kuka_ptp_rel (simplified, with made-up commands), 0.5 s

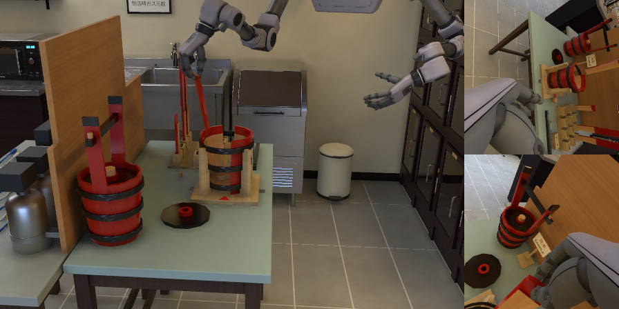R joints 43 6 72 -13 -92 36, 645 -374 438, -9 9 -99, 73 -67 -13, 3, tips 15 37 124, 21 55 125, 5 54 126, -12 42 56, -28 40 51. L joints -28 40 128 90 -60 55, 278 163 363, -30 -95 -8, -72 17 67, 96, tips 15 12 123, 26 -105 124, 5 -106 125, -16 -106 122, -40 -102 103. Torso joints 786. Base. Camera 2117 345 795, -86 -35 -37, -37 93 0

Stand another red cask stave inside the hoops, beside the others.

R: PTP_REL {A1 -4.81, A2 -0.38, A3 1.99, A4 0.34, A5 6.40, A6 -0.73}
R: GRIP(0.0)
L: PTP_REL {A1 -0.02, A2 0.07, A3 0.00, A4 0.04, A5 0.05, A6 -0.01}
